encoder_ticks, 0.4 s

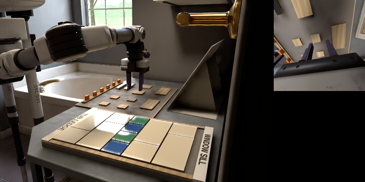R joints 2 107 -86 104 -72 90 -1, 542 378 74, -1 -1 -100, 98 22 -2, 43. Torso joints 533. Base. Camera 1070 -339 339, -56 77 -30, 81 58 0
2076,3261,1068,3227,1228,3073,2037,43,533,0,0,2048

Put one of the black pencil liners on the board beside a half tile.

1930,3275,1051,3200,1237,3057,2155,36,533,0,0,2048
